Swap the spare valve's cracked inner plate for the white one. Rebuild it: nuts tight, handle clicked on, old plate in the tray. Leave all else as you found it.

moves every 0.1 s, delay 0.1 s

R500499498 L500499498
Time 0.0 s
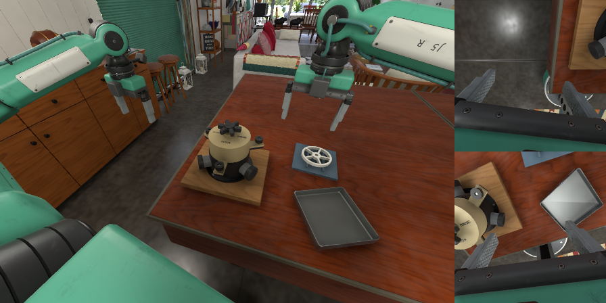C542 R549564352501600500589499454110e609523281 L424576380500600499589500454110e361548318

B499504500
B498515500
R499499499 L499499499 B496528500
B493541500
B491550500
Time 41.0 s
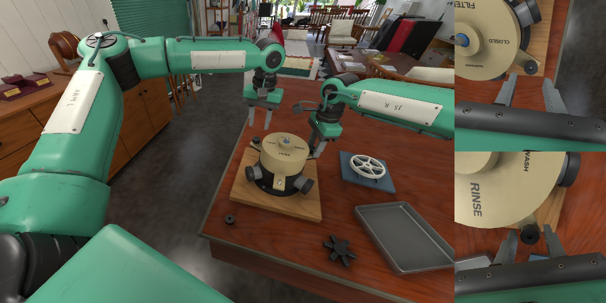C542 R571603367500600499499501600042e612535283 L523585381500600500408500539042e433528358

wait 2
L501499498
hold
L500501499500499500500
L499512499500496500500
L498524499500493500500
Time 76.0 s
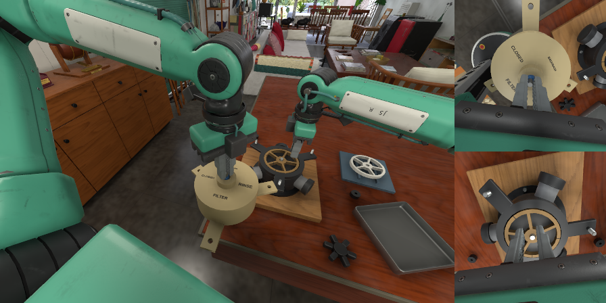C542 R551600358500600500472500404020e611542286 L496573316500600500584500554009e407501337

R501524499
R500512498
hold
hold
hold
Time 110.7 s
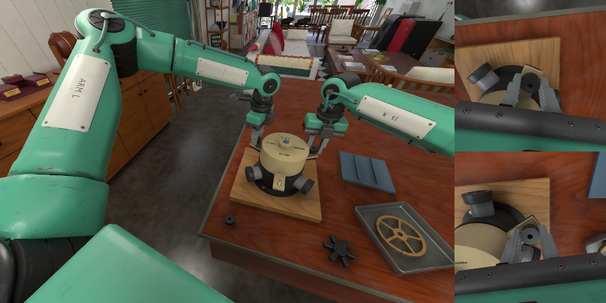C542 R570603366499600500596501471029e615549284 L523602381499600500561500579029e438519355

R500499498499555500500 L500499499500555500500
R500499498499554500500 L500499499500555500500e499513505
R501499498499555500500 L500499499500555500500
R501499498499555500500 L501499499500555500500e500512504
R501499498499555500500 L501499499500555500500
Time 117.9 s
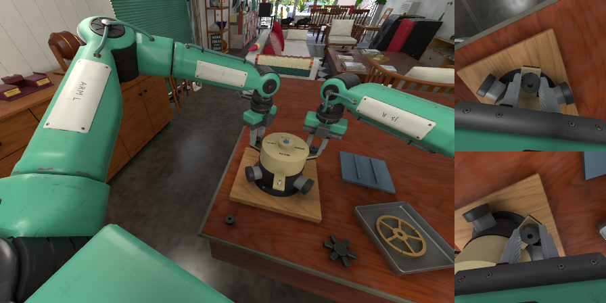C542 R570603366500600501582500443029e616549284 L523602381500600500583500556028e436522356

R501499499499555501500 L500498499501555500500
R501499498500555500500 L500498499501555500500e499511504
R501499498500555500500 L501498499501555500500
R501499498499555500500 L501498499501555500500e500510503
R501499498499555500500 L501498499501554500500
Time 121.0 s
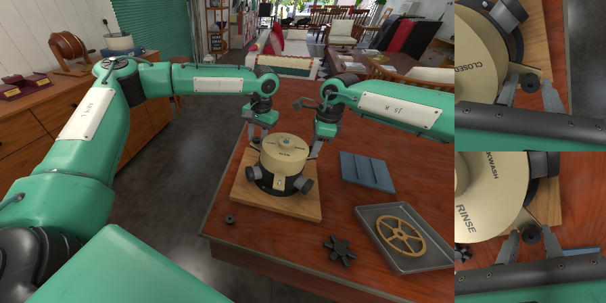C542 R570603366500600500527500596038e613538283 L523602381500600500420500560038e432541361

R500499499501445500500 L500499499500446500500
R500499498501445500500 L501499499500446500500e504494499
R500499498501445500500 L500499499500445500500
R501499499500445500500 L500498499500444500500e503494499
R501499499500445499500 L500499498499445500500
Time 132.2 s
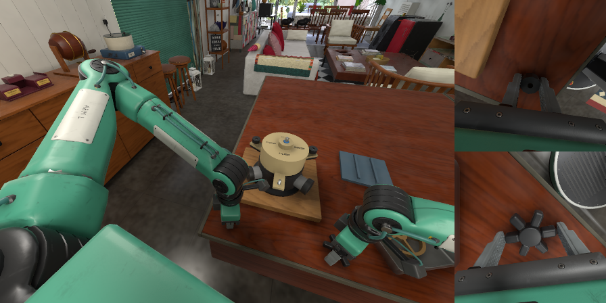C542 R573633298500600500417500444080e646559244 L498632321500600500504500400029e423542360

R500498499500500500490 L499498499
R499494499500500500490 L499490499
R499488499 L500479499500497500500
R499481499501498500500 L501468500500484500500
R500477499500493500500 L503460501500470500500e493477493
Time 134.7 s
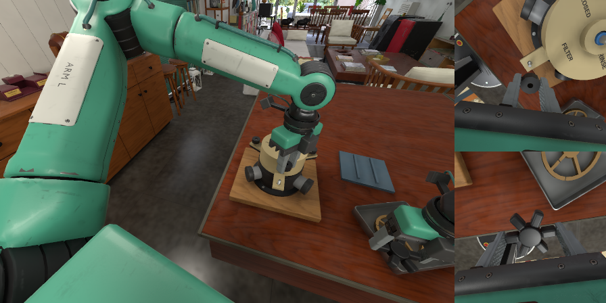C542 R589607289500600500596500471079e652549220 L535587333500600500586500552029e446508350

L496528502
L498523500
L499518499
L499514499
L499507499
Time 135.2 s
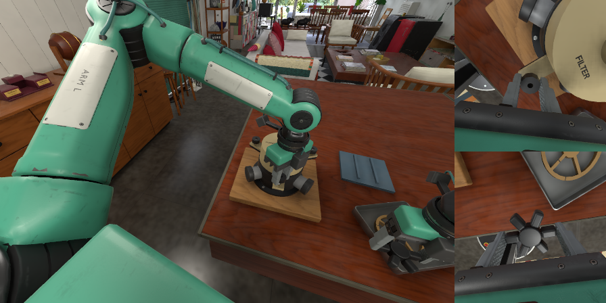C542 R589606288500600500596500471079e652549220 L534600334500600500586500552029e449513353

hold
hold
L498501499500523500500e500507503
Re499498502 L498501499500545500500
L498501499500553500500
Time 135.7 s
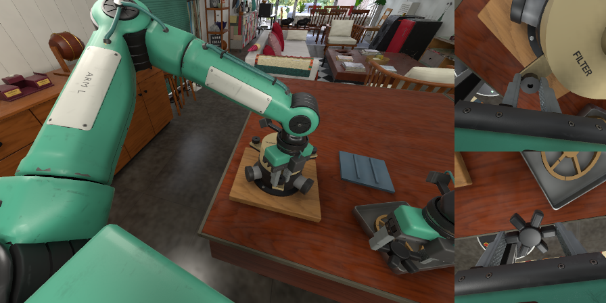C542 R589606288500600500596500471079e652549220 L534601334500600500595500531029e449515354

L499501499500554500500e498517508
L499501499500555500500
L499501499500555500500e499514506
L499501499500555500500
L499501499500555499500
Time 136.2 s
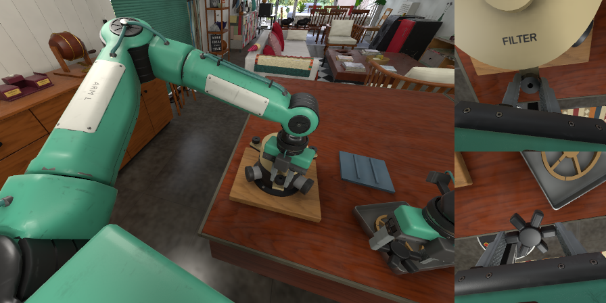C542 R589606288500600500596500471079e652548220 L534602334499600500576500435029e447522357

L499501499500555499500e499512504
L499501499501554499500
L499501499501554499500
L499501499500554500500e500513504
L499501499500555500500
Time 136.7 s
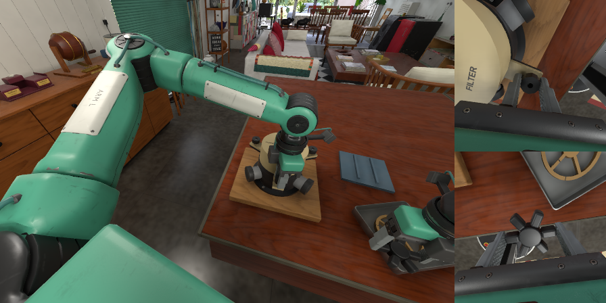C542 R589606288500600500596500471079e652548220 L534602334500600500485500401029e446529359

L499501499501555500500
L499501499501554500500e501511503
L499501499501555499500
L499501499501555499500e500509502
L499501499501555499500
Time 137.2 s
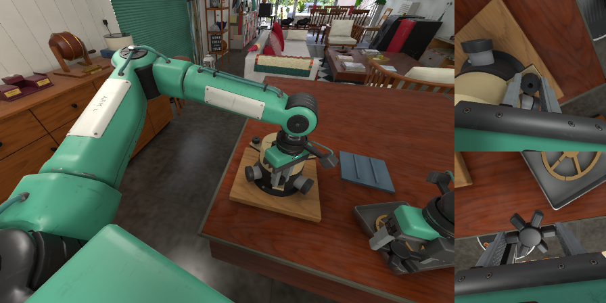C542 R589606288500600500596500471079e652548220 L534602334500600500408500461029e446535361

L499501498501555499500
L499501498500555499500e500509502
L499501498500554500500
L499501498500554500500
L499501499500555499500e499510502
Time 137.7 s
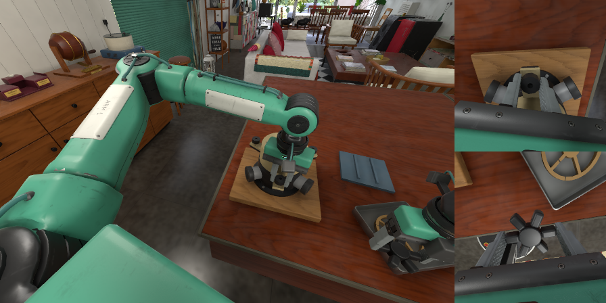C542 R589606288500600500596500471079e652548220 L534602334500600500419500558029e446539362

L499501499500551499500
L498501499500532500500
hold
hold
hold
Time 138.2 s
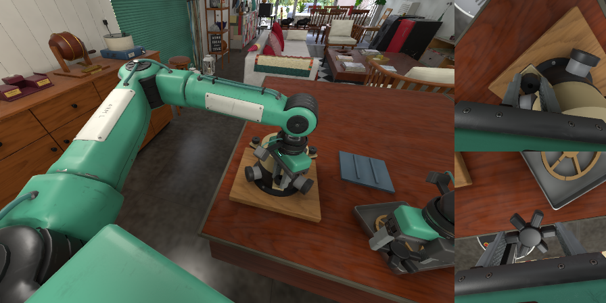C542 R589607288500600500596500471079e652548220 L534602334500600500465500594029e446542363

L499501499500501500510
L499501499500501500509
hold
hold
L498499499500487500500
L498499499500465500500e499494499
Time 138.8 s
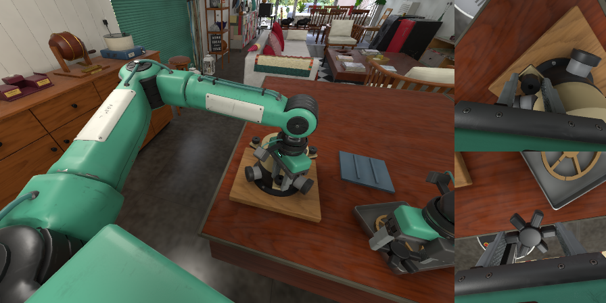C542 R589607288500600500596500471079e652548220 L534603334500600500466500594038e446542363

L499499499500450499500
L499498499500446500500e500493499
L499498500499445500500
L499499500500445500500e502492498
L499500500500445500500
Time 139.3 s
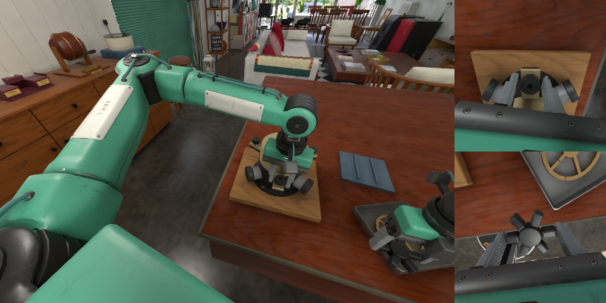C542 R589607288500600500596500471079e652548220 L534602334500600500406500535038e446539362

L499499499500445500500e501491498
L499499499499445500500
L499499499500445500500e501491498
L499499500500445500500
L499499499500445500500e502490497
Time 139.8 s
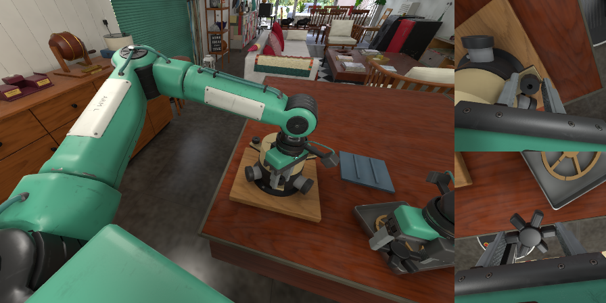C542 R589606288500600500596500471079e652548220 L534602334500600500423500436038e446534361

L499499499499445500500
L499499499499445500500e502490497
L499499500500445500500
L499499500500446500500e503488496
L499499499500445500500
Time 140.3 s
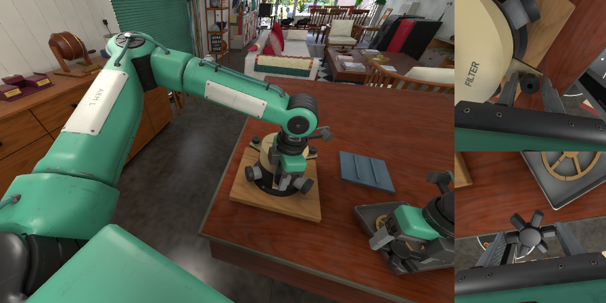C542 R589606288500600500596500471079e652548220 L534602334500600500516500401038e447528359

L498498499500445500500
L499499499499446499500e502488495
L499499500499445500500
L499499500500445500500
L499499499500445500500e503488495
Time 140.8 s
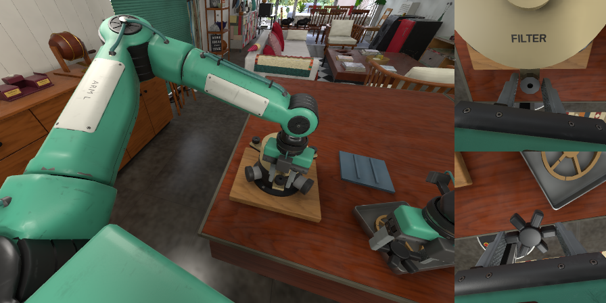C542 R589606288500600500596500471079e652548220 L534602334500600500593500464038e448521356

L499499499500445500500
L499499499500445500500e504486493
L498499499500458500500
L498499500500480500500
hold
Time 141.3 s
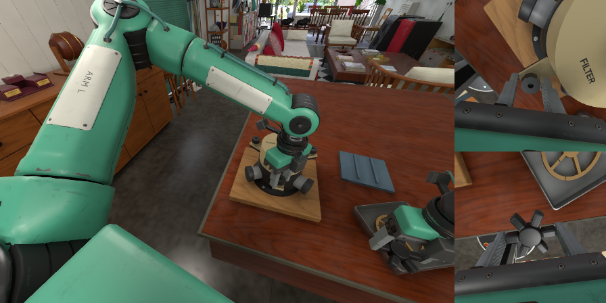C542 R589606288500600500596500471079e652548220 L534602334499600500583501556038e449514353

hold
hold
L499499499
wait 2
L498499499
hold
L499499499
hold
L499499499500500500462
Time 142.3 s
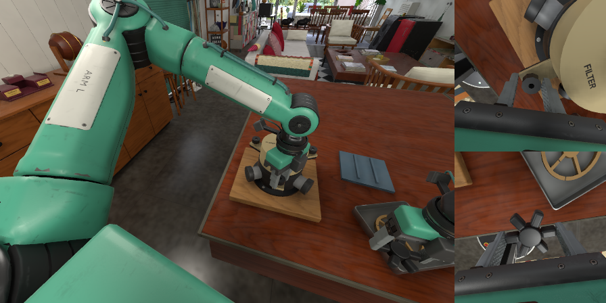C542 R589606288500600500596500471079e652548220 L534602334499600500580501560038e449513353

hold
L497500498500500500500
hold
L498500498500504500500
L498500498500523500500
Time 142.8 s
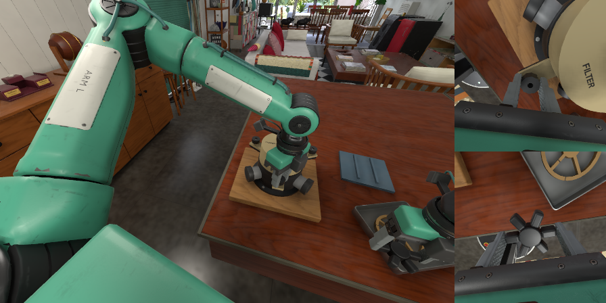C542 R589606288500600500596500471079e652548220 L534602334500600500580500560028e449513353

L498500498500543500500e498513507
L498499499500553500500
L498499499500556500500e497515507
L498499499500556500500
L498499499500555500500e498515506
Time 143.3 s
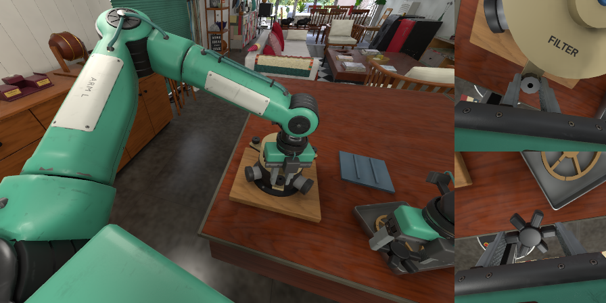C542 R589607288500600500596500471079e652548220 L534602334500600500599500489028e448519356

L498499499500555500500
L498499499500555500500e498512505
L498499499500555499500
L498499498500555499500
L498499498500555499500e499512504
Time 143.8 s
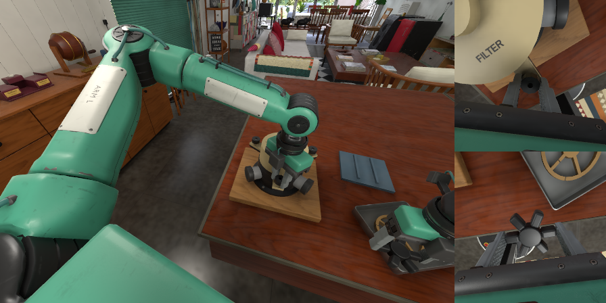C542 R589606288500600500596500471079e652548220 L534602334500600500541500409028e446526358

L499499498500555499500
L499499498500556499500
L499499498500556499500e499511503
L498499498500555499500
L498499498500555499500
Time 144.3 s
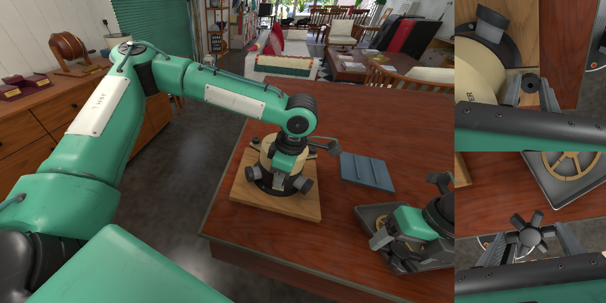C542 R589607288500600500596500471079e652548220 L534602334500600500441500419028e446532360

L498499498500556499500e500510502
L498499498500555499500
L498499498501555499500
L498499498500555499500e500509502
L498499498500555499500
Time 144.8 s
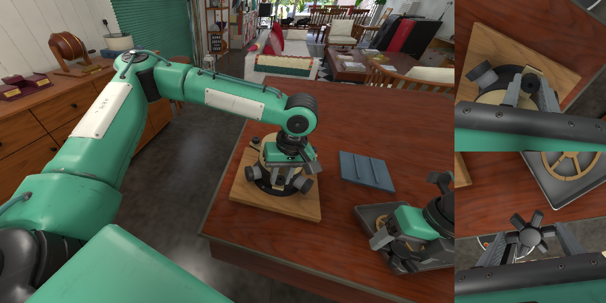C542 R589606288500600500596500471079e652548220 L534602334499600500400499510028e445538361

L498499498500556499500
L498499498500555499500e498509502
L498499498500551499500
L498499498500532499500
hold
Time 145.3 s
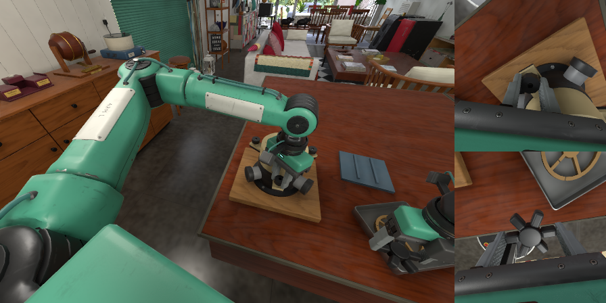C542 R589607288500600500596500471079e652548220 L534602334499600500456500590028e446542362

L497499498500502499500
hold
L497499498500500500510
hold
hold
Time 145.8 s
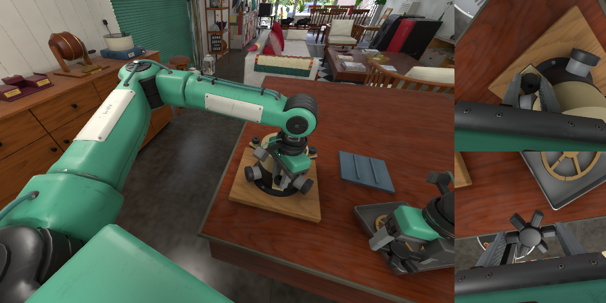C542 R589607288500600500596500471079e652548220 L534602334499600500466500594038e446542362

hold
L500500500499496500500
L500499500499477500500e501496499
L499499499500456500500
L499499499500447500500
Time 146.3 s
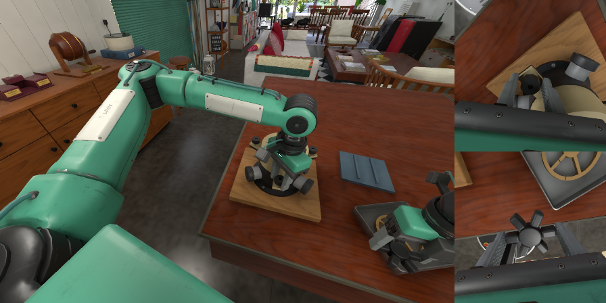C542 R589607288500600500596500471079e652548220 L534602334500600499452500588038e446541362

L499499499500445500500e499492499
L499499500500445500500
L499499499500445500500e502492498
L499500499500445500500
L499499500500445500500e501492498
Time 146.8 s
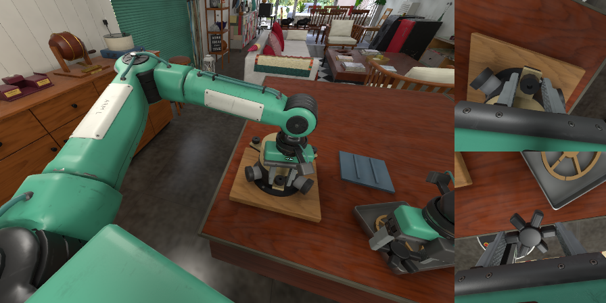C542 R589607288500600500596500471079e652548220 L534602334500600500400500504038e446537362

L499499500500445500500
L499499499500445500500e501491498
L499499499499446500500
L499499499499446500500e502490497
L498499500500445500500
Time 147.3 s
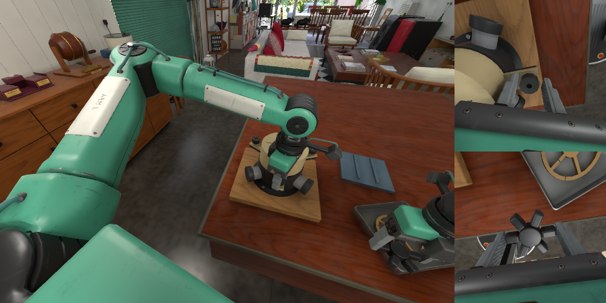C542 R589606288500600500596500471079e652548220 L534602334500600500446500416038e446533361

L499499499500445500500
L499499499500445500500e502490497
L499499500500445500500
L499499499500445500500e502489496
L498500499499445500500
